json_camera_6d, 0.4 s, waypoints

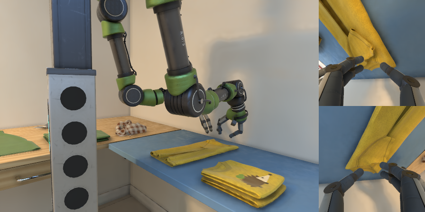R 324 130 1003, -23 78 58, -90 -41 18, 36, tips 0 -27 145, 12 26 147, -12 26 146. L 258 128 1106, 31 91 -26, 7 24 97, 36, tips 0 27 145, 12 -26 147, -12 -26 146. Base. Camera 1133, 2 -99 -12
{"right": {"position": [0.324, 0.130, 1.003], "rotation": [-0.378, 0.477, -0.793, -0.896, -0.405, 0.183], "gripper": 0.036, "thumb": [0.000, -0.027, 0.145], "index": [0.012, 0.026, 0.147], "middle": [-0.012, 0.026, 0.146]}, "left": {"position": [0.258, 0.128, 1.106], "rotation": [-0.946, 0.323, -0.009, 0.074, 0.244, 0.967], "gripper": 0.036, "thumb": [0.000, 0.027, 0.145], "index": [0.012, -0.026, 0.147], "middle": [-0.012, -0.026, 0.146]}, "base": [0.000, 0.000, 0.000]}

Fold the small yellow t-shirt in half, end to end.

{"right": {"position": [0.336, 0.148, 1.012], "rotation": [0.083, 0.385, -0.919, -0.974, -0.165, -0.157], "gripper": 0.037, "thumb": [0.000, -0.027, 0.145], "index": [0.012, 0.026, 0.147], "middle": [-0.012, 0.026, 0.147]}, "left": {"position": [0.270, 0.140, 1.117], "rotation": [-0.880, 0.172, 0.442, 0.459, 0.073, 0.886], "gripper": 0.036, "thumb": [0.000, 0.028, 0.145], "index": [0.012, -0.027, 0.147], "middle": [-0.012, -0.027, 0.147]}, "base": [0.000, 0.000, 0.000]}
